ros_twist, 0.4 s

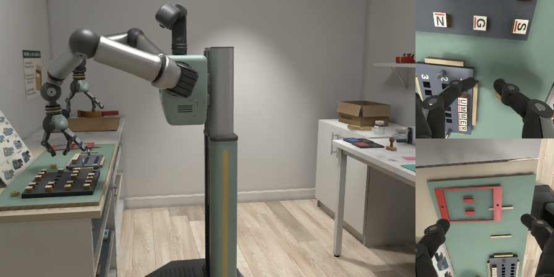R 512 -410 202, -1 -1 -100, -100 -1 1, 100, tips 0 -59 145, 23 101 130, 0 58 147, -23 102 129. L 536 88 96, -6 1 -100, 100 0 -6, 24, tips 0 21 145, 23 -97 134, 0 -20 146, -23 -96 135. Base. Camera 216 1772 454, -15 -97 -19, -99 16 0

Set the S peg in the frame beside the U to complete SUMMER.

right_twist: {linear: {x: 0.000, y: 0.000, z: 0.000}, angular: {x: 0.00, y: 0.00, z: 0.00}}
right_gripper: {position: 0.100}
right_thumb: {thumb_x: 0.000, thumb_y: 0.000, thumb_z: 0.000}
right_index: {index_x: 0.000, index_y: 0.000, index_z: 0.000}
right_middle: {middle_x: 0.000, middle_y: 0.000, middle_z: 0.000}
right_ring: {ring_x: 0.000, ring_y: 0.000, ring_z: 0.000}
left_twist: {linear: {x: 0.085, y: 0.150, z: -0.030}, angular: {x: 0.00, y: 0.00, z: 0.00}}
left_gripper: {position: 0.024}
left_thumb: {thumb_x: 0.000, thumb_y: 0.000, thumb_z: 0.000}
left_index: {index_x: 0.000, index_y: -0.007, index_z: -0.003}
left_middle: {middle_x: 0.000, middle_y: 0.000, middle_z: 0.000}
left_ring: {ring_x: 0.000, ring_y: -0.006, ring_z: -0.004}
cmd_vel: {linear: {x: 0.000, y: 0.000}, angular: {z: 0.000}}
